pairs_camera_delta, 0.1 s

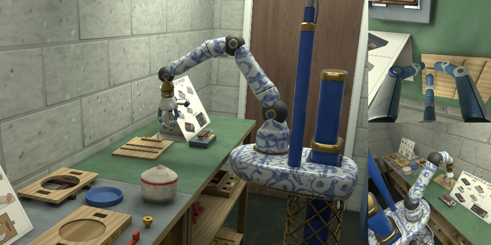R -67 17 1976, 5 93 37, -71 30 -64, 23, tips 0 -20 147, 17 10 147, -17 10 146. Base. Camera 619, 3 -97 -26

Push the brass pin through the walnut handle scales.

position x=-37 y=-2 z=+15 rotation rx=-5.3 ry=+3.1 rz=+4.4 grip=+1 thumb thumb_x=+0 thumb_y=+0 thumb_z=+0 index index_x=+0 index_y=+0 index_z=+0 middle middle_x=+0 middle_y=+0 middle_z=+0 | base forward=+0 left=+0 turn_left=+0.0
